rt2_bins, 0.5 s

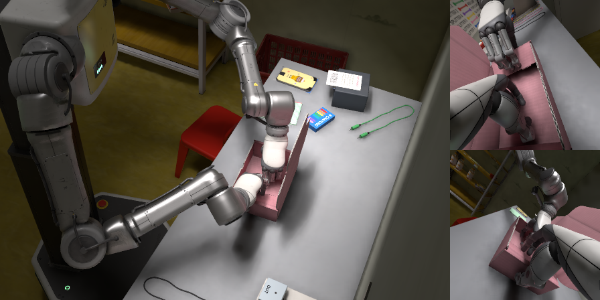R 550 -128 898, 16 27 -95, 23 92 30, 47, tips 14 21 134, 25 83 135, 6 84 135, -12 79 131. L 583 4 859, -2 18 -98, -13 98 18, 15, tips 16 -27 122, 18 -71 123, 7 -47 81, -11 -44 71. Base. Camera 620 -1074 2152, -10 66 -74, 98 19 3

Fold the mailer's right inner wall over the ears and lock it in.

0 128 125 120 92 137 127 182 128 133 127 128 123 127 128 124 128 128 125 128 128 128 128 128 128 128 191 128 128 128 128 126 128 128 128 128 128 128 128 128 128 128
